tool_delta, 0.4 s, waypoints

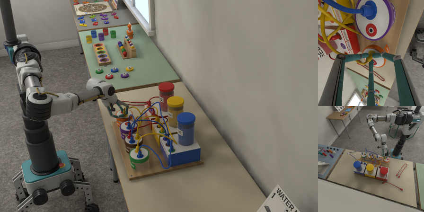R -230 1105 1665, 36 83 42, -92 26 28, 12, tips 0 -14 197, 9 6 198, -11 7 198. Base. Camera 1224, -2 54 84, 100 3 0

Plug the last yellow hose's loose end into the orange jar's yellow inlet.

R488494487476545500504t500498501i504502501m497501501 B500500500
